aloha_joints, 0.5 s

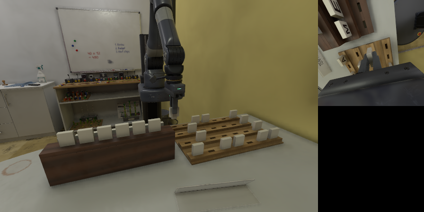R joints -2 39 100 0 40 -93, 461 17 140, -1 0 -100, -100 -9 1, 12. Torso joints 534. Base. Camera 1018 -149 359, -93 17 -32, 19 98 -3
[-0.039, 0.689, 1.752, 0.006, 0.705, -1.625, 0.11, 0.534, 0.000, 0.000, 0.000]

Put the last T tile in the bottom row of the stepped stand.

[0.168, 0.722, 1.709, -0.004, 0.713, -1.824, 0.00, 0.534, 0.000, 0.000, 0.000]
